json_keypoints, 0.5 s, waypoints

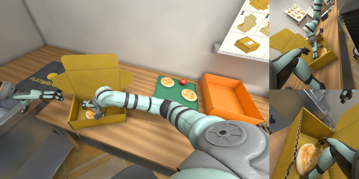R 511 -51 834, 1 0 -100, 82 57 1, 81, tips 13 -29 91, 18 108 92, 3 108 93. L 542 119 967, -1 -8 -100, 8 99 -8, 81, tips 13 31 89, 18 -110 90, 4 -110 91. Base. Head -32 40. Camera 130 -45 1372, 56 -41 -72, -52 -85 7
{"right": {"points": [510.0, -50.7, 953.9, 469.6, -79.6, 833.6, 552.1, -22.1, 834.2], "thumb": [12.5, -29.4, 91.0], "index": [17.9, 107.9, 91.6], "middle": [3.4, 108.3, 92.6]}, "left": {"points": [542.7, 129.0, 1086.9, 545.8, 168.8, 963.0, 537.9, 68.9, 971.5], "thumb": [12.7, 31.1, 88.7], "index": [18.3, -109.8, 89.5], "middle": [3.5, -110.3, 90.9]}, "base": [0.0, 0.0, 0.000], "head": [-0.558, 0.697]}

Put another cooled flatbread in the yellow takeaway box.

{"right": {"points": [509.0, -51.5, 972.9, 468.6, -80.4, 852.6, 551.1, -22.9, 853.1], "thumb": [12.8, -29.9, 90.5], "index": [17.9, 107.3, 92.1], "middle": [3.4, 108.2, 93.4]}, "left": {"points": [542.9, 128.9, 1086.7, 546.0, 168.9, 962.9, 538.1, 68.9, 971.3], "thumb": [12.6, 31.2, 88.6], "index": [18.2, -109.9, 89.5], "middle": [3.6, -110.4, 90.8]}, "base": [0.0, -0.1, 0.000]}
